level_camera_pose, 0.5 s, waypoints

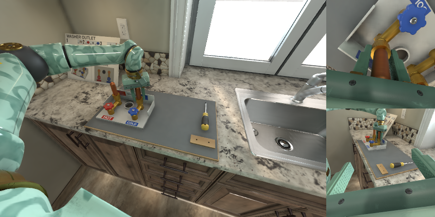R 376 204 63, -77 7 64, 59 -31 75, 110. L -118 374 468, 0 100 1, -96 0 -27, 33. Base. Camera 470, 0 69 72, 100 0 0
R594551266423507564559469575110 L471594367500600501404500473033 B500500500

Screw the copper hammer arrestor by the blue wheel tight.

L471593367500600501490501401044
